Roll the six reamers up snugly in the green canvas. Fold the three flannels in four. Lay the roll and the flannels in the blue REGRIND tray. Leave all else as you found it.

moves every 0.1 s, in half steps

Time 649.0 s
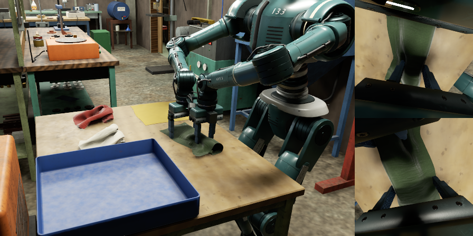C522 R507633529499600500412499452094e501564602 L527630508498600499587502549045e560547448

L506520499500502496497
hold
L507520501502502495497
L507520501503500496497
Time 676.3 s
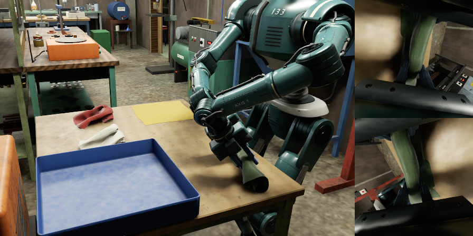C522 R554623483564577504423564496027e526571554 L557623455564577504577436505027e581542430

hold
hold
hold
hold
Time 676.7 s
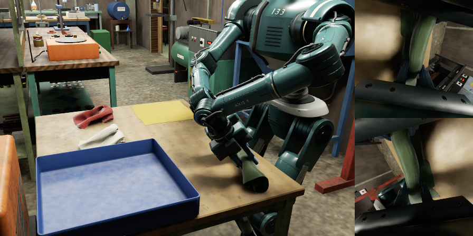C522 R554623483564577504423564496027e526571554 L557623455564577504577436505027e581542430

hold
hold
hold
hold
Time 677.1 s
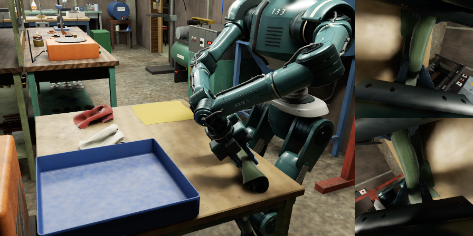C522 R554623483564577504423564496027e526571554 L557623455564577504577436505027e581542430

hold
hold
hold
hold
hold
